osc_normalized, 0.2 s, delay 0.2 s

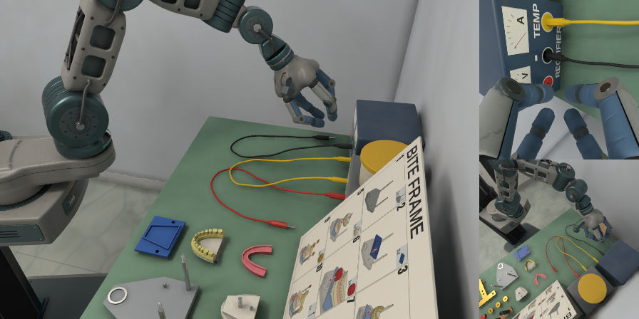R 747 123 93, 62 -13 -78, -41 80 -45, 25, tips 0 -22 158, 22 0 157, 0 22 157, -22 0 158. Base. Camera 533 -683 607, 1 78 -62, 100 -3 -2

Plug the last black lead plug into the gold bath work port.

[-0.032, 0.083, -0.022, 0.014, 0.076, 0.022, 0.68, 0.000, 0.000, 0.000, 0.000, 0.000, 0.000, 0.000, 0.000, 0.000, 0.000, 0.000, 0.000, 0.000, 0.000, 0.000]
